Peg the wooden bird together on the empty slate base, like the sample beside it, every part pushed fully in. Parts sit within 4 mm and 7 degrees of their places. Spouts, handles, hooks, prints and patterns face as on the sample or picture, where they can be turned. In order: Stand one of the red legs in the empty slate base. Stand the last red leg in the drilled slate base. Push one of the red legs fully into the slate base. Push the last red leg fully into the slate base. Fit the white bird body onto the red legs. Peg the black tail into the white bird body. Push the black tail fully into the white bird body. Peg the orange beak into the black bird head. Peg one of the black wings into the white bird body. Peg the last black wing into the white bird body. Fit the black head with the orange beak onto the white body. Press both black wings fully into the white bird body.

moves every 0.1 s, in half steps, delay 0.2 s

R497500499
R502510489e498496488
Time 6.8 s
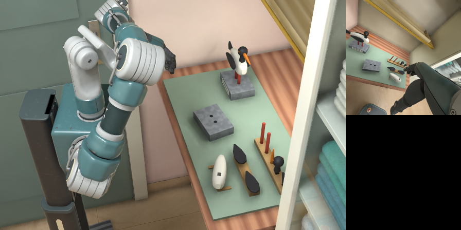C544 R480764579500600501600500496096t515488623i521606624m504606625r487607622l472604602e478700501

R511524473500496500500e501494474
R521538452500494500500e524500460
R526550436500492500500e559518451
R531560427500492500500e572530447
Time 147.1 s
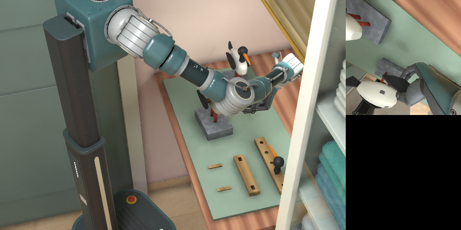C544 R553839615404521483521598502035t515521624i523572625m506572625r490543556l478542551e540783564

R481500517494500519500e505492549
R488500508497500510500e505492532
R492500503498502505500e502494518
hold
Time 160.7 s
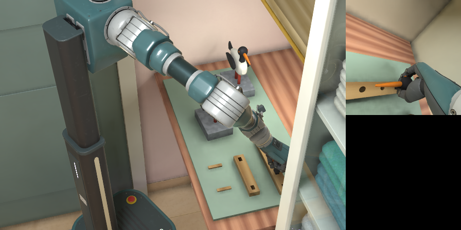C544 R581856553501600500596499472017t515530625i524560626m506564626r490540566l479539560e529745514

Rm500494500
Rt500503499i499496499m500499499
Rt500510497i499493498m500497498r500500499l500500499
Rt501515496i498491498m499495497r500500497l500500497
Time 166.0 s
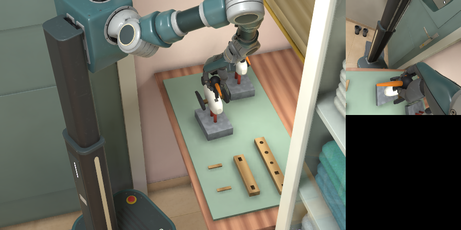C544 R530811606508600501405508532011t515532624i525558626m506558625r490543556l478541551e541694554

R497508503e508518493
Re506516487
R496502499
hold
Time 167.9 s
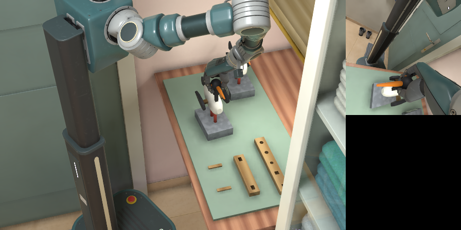C544 R531817608503600507403501524011t515532624i524558626m506558625r490543556l478541551e546704555

R499514496
R501514496
R501514496
R501514496
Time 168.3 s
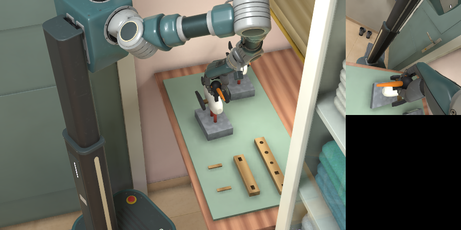C544 R531819608503600507403501523011t515532624i524557626m506558625r490543556l478541551e547706555

hold
hold
hold
R499504498502500499500t503520493i497487494m499491495
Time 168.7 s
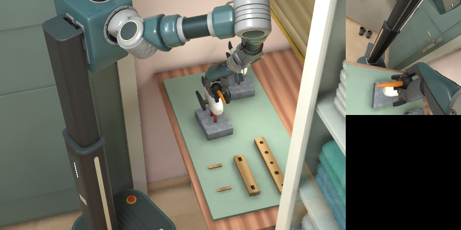C544 R531821608503600507403501523011t515532624i524557626m506558625r490543556l478541551e547707555

R499506498503500501500t504527490i496484493m499488494
R500512500t505527489i496483493m499487493
R500518500t505527489
R498522501
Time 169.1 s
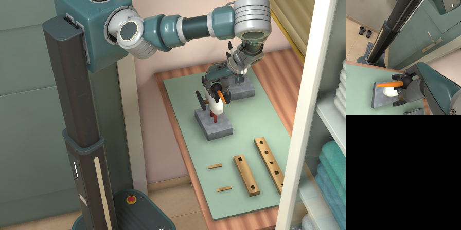C544 R531821607502600508403500523010t515532624i524557625m506558625r490543556l478541551e547707554

R498522501
hold
hold
R498506501
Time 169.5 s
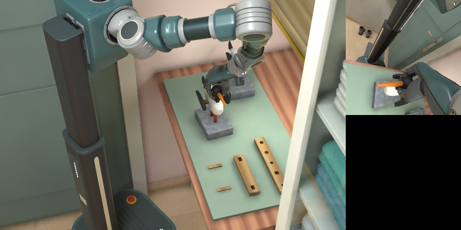C544 R532824607502600508403500523010t515533624i524557626m505558625r490543556l478541551e548710555

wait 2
R501510502498500501500
R502514506497500503500
R503518508496500506500
R505520509496500506500
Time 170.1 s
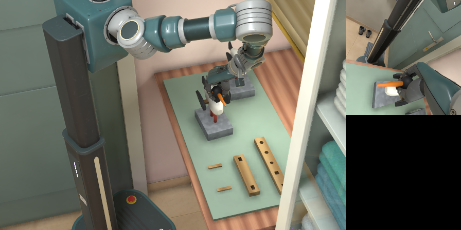C544 R532825608501600508403499523010t515533624i524557626m505558625r490543556l478541551e549710556

R505524507495500504500t503528489i497485494m500488495
R504526505495500504500
hold
hold
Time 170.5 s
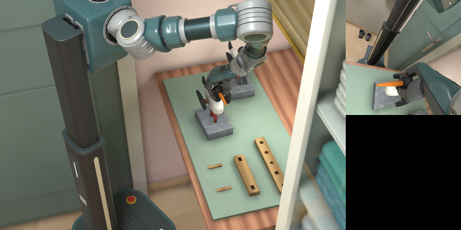C544 R532825609497600505403496523010t515532624i525557626m505557624r490543556l478541551e550712559

hold
R500506500
R500490500t502521493i496489496m500491496
R498488501t501507498i499496499m500497498
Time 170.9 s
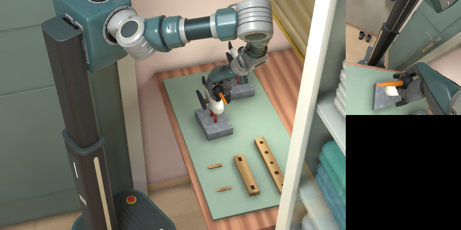C544 R533825609496600504403495523009t515533624i525557626m505557625r490543556l478541551e550712560

Rt500499500i501500500m500500499
Rt501499500i501501500m500501500
Rt501499500i500501500m500502500
Rt501498500i499502500m500503500
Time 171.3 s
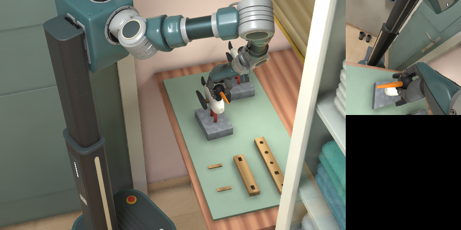C544 R533824609496600503403495523013t514531624i526558626m505558625r490543556l478541551e550711559

Rt500495499i499507499m500506499r500499501l500499501
Rt500489499i499513499m501511500r500500503l501498503
Rt500486500i499516500m501515501r500499504l501498505
Rt500491501r500497505l500499503
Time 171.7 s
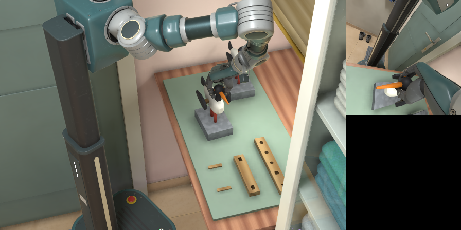C544 R533823609496600503403495523022t515527624i525563625m505563624r490543557l478541552e550711559

Rt500497501r500497504l500500502
Rr500498504l500500502
Rr500500502
Rr500500502l501500502
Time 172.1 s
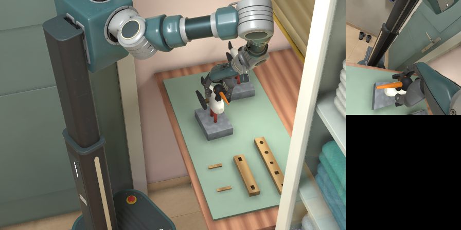C544 R533823609496600503403495523046t515516625i524577626m506577626r490540563l478539556e550711559

hold
Rr500500502l500500502
Rr500501501
Rl500500501
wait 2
R501486521
R507468538
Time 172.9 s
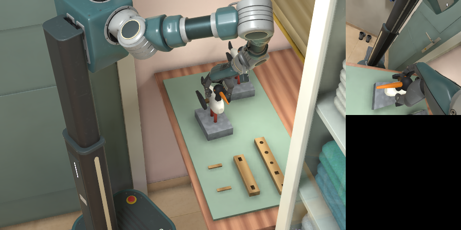C544 R533823609496600503403495523045t515516625i524577626m506577626r490540566l478539559e550711559

R506436534
R500410513
R497396486
R498406465499500498500
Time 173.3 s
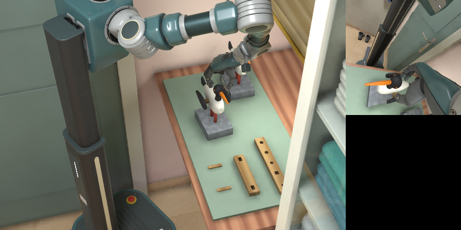C544 R534815615496600503403496523045t515516625i524577626m506577626r490540566l478539559e549707561

R503450437497500497500e465474432
R505496413495500498500e474502427
R507530402495500498500e480516433
R506540404496500495500
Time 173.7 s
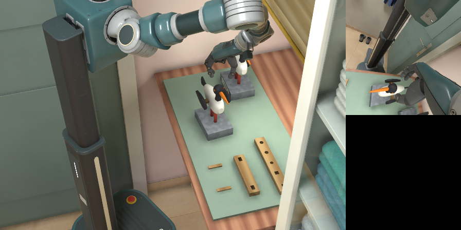C544 R535800605498600503403497523045t515516625i524577626m506577626r490540566l478539559e541696549

R503538425
R500528447497500497500
R499514473
hold
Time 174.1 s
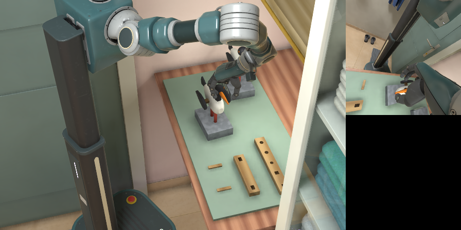C544 R537807588500600501403500524045t515516625i524577626m506577626r490540566l478539559e537699537

hold
hold
R497498499
hold
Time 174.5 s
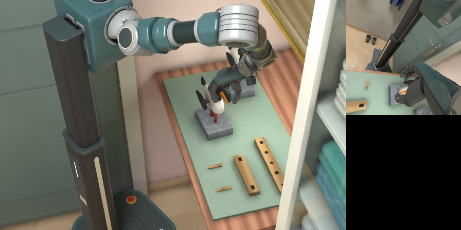C544 R537808586500600500403500524045t515516625i524577626m506577626r490540566l478539559e536700536

R499498496500502500500
R500496494500504500500
R499494492502506499500e489508476
R500492489503506501500e487512469
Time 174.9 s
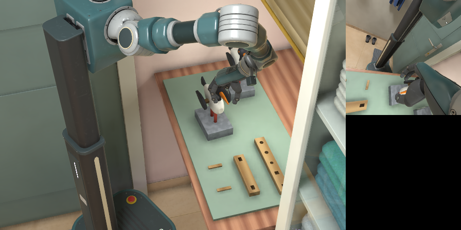C544 R537808585500600500403500524045t515516625i524577626m506577626r490540566l478539559e536700536

R500492487503506501500e485518465
R500492487503508501500e485518463
R498492488503510503500e481520458
R496492489506510504500e481526458
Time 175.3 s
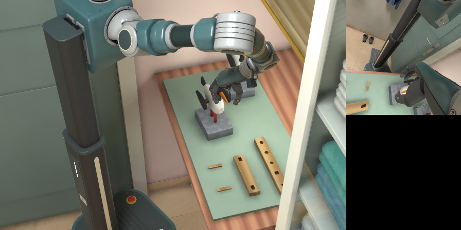C544 R538807583500600502404499529045t515516625i524577626m506577626r490540566l478539559e534701530

R494496489506510504500e481534458
R491496493506508504500e480538456
R488498496506508506500e481546458
R485500501509506507500e481550460
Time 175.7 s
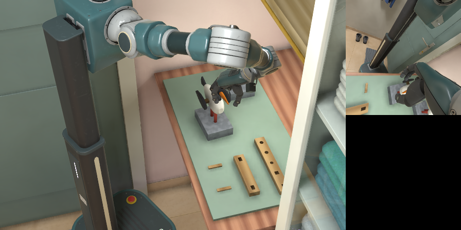C544 R538806580497600506407495535045t515516625i524577626m506577626r490540566l478539559e530706522

R483502506510504509500e485556465
R481504513510502511500e489562470
R480506520510500511500e494566477
R480506526510496511500e498568484
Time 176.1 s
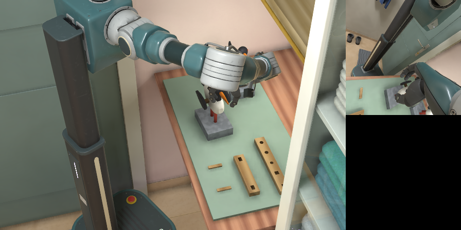C544 R535806581491599512409487538045t515516625i524577626m506577626r490540566l478539559e526716514

R478504533508492510500e507568495
R478502540508490510500e511568502
R478500544508486510500e517566511
R478498546507482508500
